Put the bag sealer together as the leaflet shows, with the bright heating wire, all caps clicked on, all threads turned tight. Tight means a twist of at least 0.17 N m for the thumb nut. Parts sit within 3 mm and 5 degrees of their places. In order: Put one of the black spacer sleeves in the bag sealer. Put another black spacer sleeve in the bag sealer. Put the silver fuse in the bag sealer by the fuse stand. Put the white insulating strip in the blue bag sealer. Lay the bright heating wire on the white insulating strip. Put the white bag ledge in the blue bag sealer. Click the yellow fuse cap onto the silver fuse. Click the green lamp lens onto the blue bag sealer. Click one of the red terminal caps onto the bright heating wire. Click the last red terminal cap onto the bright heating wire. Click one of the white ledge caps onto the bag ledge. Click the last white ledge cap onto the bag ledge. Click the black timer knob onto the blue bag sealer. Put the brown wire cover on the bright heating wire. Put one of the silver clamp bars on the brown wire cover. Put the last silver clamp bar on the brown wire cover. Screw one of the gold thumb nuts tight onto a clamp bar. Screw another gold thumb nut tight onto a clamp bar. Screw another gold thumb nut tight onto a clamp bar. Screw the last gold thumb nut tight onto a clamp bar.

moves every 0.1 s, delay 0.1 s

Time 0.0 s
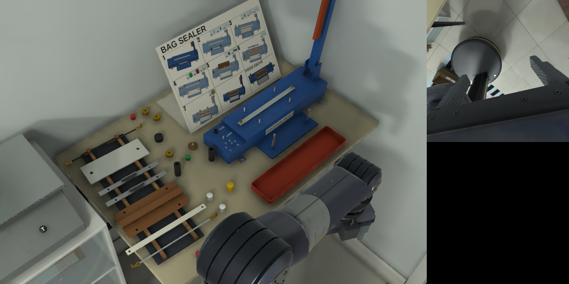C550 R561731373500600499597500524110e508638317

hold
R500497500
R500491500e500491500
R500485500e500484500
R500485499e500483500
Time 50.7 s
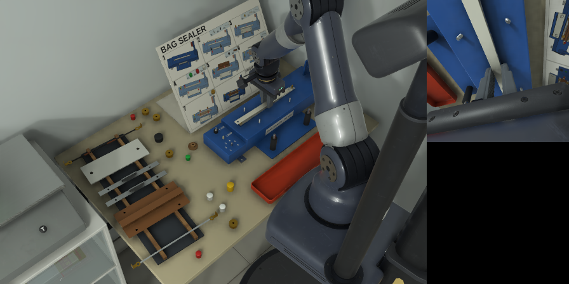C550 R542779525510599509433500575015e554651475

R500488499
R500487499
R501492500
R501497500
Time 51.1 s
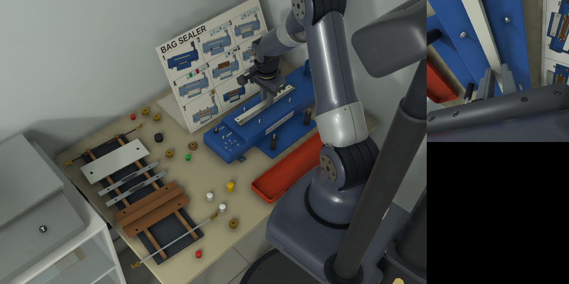C550 R542775525510599509433500574015e555649472

hold
hold
R500502500502500499500
R500506500503500498500
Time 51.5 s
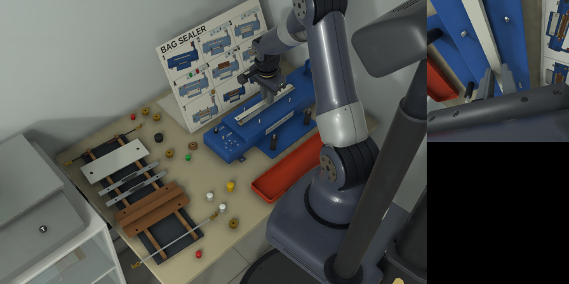C550 R542775525511599510433500575015e555649472

R500507500502500498500
R501507499
R501508499
R501509500
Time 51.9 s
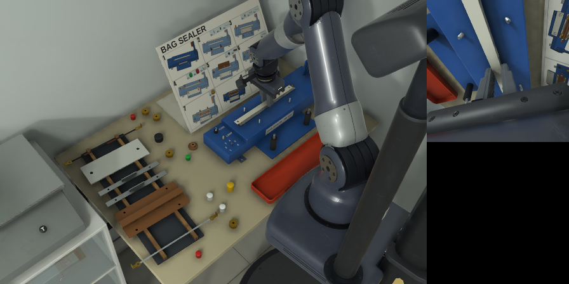C550 R542779525513599512433500575015e553651474

R500506500
hold
hold
R501502499501500498500
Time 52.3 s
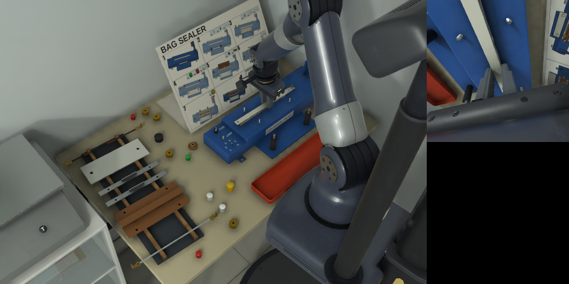C550 R542779525513599512433500575015e553651475

R501501499502500498500
R501501500502501498500
R501501500501501499500
R500501501
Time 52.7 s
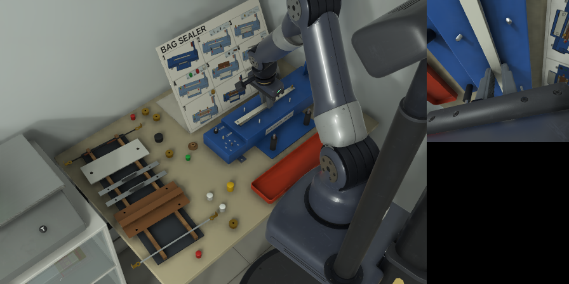C550 R542779525515598514434500575015e552651474

R499501501500500500500
R499501500500499500500
R500501498
R501501498
